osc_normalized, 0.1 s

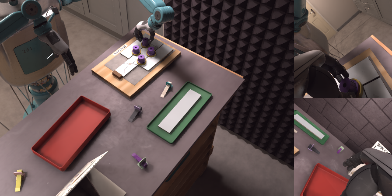R 508 -27 250, 0 0 -100, 100 0 0, 96, tips 15 -12 123, 21 106 124, 4 106 125. L 476 410 64, 0 0 -100, 95 31 0, 31, tips 15 -23 124, 24 -70 125, 6 -70 125. Base. Camera 1371 -375 1130, -47 40 -79, 69 73 -3

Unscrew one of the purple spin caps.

[0.000, 0.000, 0.000, 0.000, 0.000, 0.000, -1.00, 0.000, 0.000, 0.000, 0.000, 0.000, 0.000, 0.000, 0.000, 0.000, 0.000, 0.000, 0.000, 0.000, 0.000, 0.000, 0.40, -0.001, -0.014, 0.000, 0.000, 0.013, 0.000, 0.000, 0.011, 0.001, 0.000, 0.000, 0.000]
